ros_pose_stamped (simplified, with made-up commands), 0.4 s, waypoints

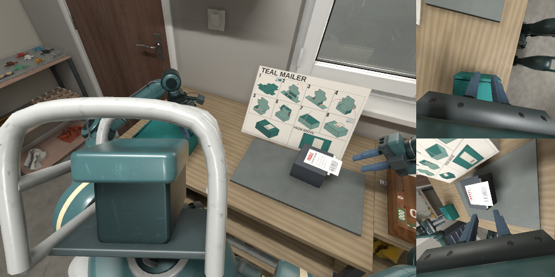R 561 -326 165, 4 65 -76, -8 -76 -65, 34. L 450 230 146, -2 -26 -97, -100 3 1, 25. Base. Camera -54 -144 701, 63 37 -69, 49 -87 -2
right_pose: {position: {x: 0.5610, y: -0.3261, z: 0.1651}, orientation: {x: -0.938, y: 0.042, z: -0.004, w: 0.344}}
right_gripper: {position: 0.0342}
left_pose: {position: {x: 0.4496, y: 0.2298, z: 0.1457}, orientation: {x: 0.690, y: -0.712, z: 0.086, w: 0.097}}
left_gripper: {position: 0.0254}
base: {forward: 0.0000, left: 0.0000, turn_left: 0.000}

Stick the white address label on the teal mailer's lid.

right_pose: {position: {x: 0.5865, y: -0.3135, z: 0.1064}, orientation: {x: -0.939, y: 0.038, z: -0.010, w: 0.341}}
left_pose: {position: {x: 0.4499, y: 0.2299, z: 0.1455}, orientation: {x: 0.690, y: -0.712, z: 0.086, w: 0.097}}
base: {forward: 0.0000, left: 0.0001, turn_left: 0.000}
